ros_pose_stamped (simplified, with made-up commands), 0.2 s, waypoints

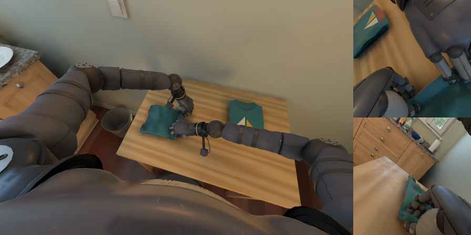R 359 77 799, 2 36 -93, 5 93 36, 10, tips 15 35 123, 22 59 126, 4 61 125, -13 61 123, -30 64 111. L 492 71 798, 2 28 -96, 5 96 28, 9, tips 14 -35 124, 21 -58 126, 4 -60 125, -14 -62 123, -30 -64 111. Camera 114 15 1431, 48 11 -87, 22 -98 0
right_pose: {position: {x: 0.3589, y: 0.0770, z: 0.7987}, orientation: {x: 0.025, y: 0.983, z: 0.183, w: 0.006}}
right_gripper: {position: 0.0098}
right_thumb: {thumb_x: 0.0150, thumb_y: 0.0351, thumb_z: 0.1229}
right_index: {index_x: 0.0216, index_y: 0.0590, index_z: 0.1263}
right_middle: {middle_x: 0.0039, middle_y: 0.0608, middle_z: 0.1253}
right_ring: {ring_x: -0.0133, ring_y: 0.0607, ring_z: 0.1226}
right_little: {little_x: -0.0296, little_y: 0.0642, little_z: 0.1109}
left_pose: {position: {x: 0.4923, y: 0.0713, z: 0.7977}, orientation: {x: 0.025, y: 0.990, z: 0.140, w: 0.004}}
left_gripper: {position: 0.0091}
left_thumb: {thumb_x: 0.0143, thumb_y: -0.0350, thumb_z: 0.1238}
left_index: {index_x: 0.0207, index_y: -0.0580, index_z: 0.1257}
left_middle: {middle_x: 0.0036, middle_y: -0.0602, middle_z: 0.1254}
left_ring: {ring_x: -0.0136, ring_y: -0.0617, ring_z: 0.1231}
left_little: {little_x: -0.0305, little_y: -0.0637, little_z: 0.1114}

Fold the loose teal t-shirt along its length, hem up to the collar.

right_pose: {position: {x: 0.3576, y: 0.0730, z: 0.7983}, orientation: {x: 0.026, y: 0.986, z: 0.164, w: 0.002}}
right_gripper: {position: 0.0507}
right_thumb: {thumb_x: 0.0150, thumb_y: 0.0121, thumb_z: 0.1239}
right_index: {index_x: 0.0206, index_y: 0.0810, index_z: 0.1243}
right_middle: {middle_x: 0.0039, middle_y: 0.0798, middle_z: 0.1243}
right_ring: {ring_x: -0.0124, ring_y: 0.0733, ring_z: 0.1218}
right_little: {little_x: -0.0281, little_y: 0.0763, little_z: 0.1094}
left_pose: {position: {x: 0.4923, y: 0.0667, z: 0.7984}, orientation: {x: 0.024, y: 0.992, z: 0.122, w: 0.004}}
left_gripper: {position: 0.0497}
left_thumb: {thumb_x: 0.0153, thumb_y: -0.0130, thumb_z: 0.1238}
left_index: {index_x: 0.0207, index_y: -0.0790, index_z: 0.1247}
left_middle: {middle_x: 0.0046, middle_y: -0.0791, middle_z: 0.1254}
left_ring: {ring_x: -0.0126, ring_y: -0.0757, ring_z: 0.1221}
left_little: {little_x: -0.0275, little_y: -0.0779, little_z: 0.1097}
